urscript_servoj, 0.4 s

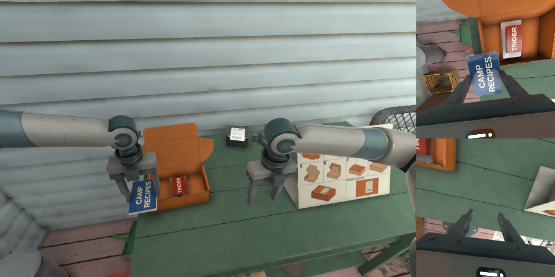R joints 76 58 -79 134 84 -95 75, 440 -271 137, 0 -1 -100, 1 -100 1, 72. L joints 102 29 -111 111 95 -73 79, 548 111 131, -1 1 -100, 0 -100 -1, 84. Torso joints 712. Base. Camera 140 -20 652, 78 -18 -60, -22 -97 0
servoj([1.3294, 1.0126, -1.3737, 2.3442, 1.4665, -1.6572, 1.3027]) # right
rq_move(111) # right
servoj([1.7716, 0.5013, -1.9403, 1.9303, 1.6506, -1.2673, 1.3818]) # left
rq_move(87) # left
set_torso([0.712])
set_base([0.000, 0.000, 0.0000])

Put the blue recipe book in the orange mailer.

servoj([1.3300, 1.0133, -1.3727, 2.3454, 1.4679, -1.6568, 1.3034]) # right
servoj([1.6996, 0.2160, -1.8910, 1.5370, 1.7079, -1.2875, 1.2797]) # left
rq_move(106) # left
set_base([0.000, 0.000, -0.0004])
